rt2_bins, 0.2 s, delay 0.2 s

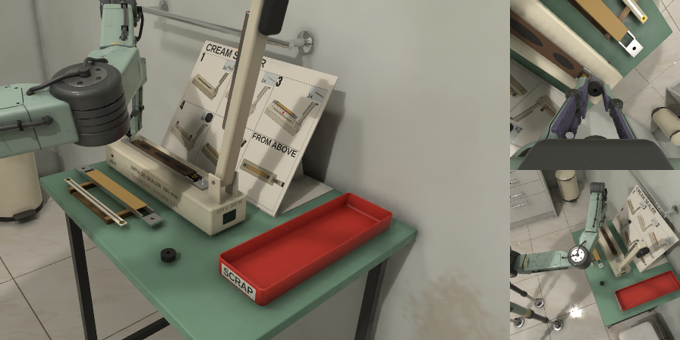R 783 -71 109, 0 0 -100, -28 96 0, 23. Base. Camera 11 -690 477, 83 33 -44, 39 -92 5

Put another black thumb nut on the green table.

0 103 108 127 129 129 75 254 128 128 128
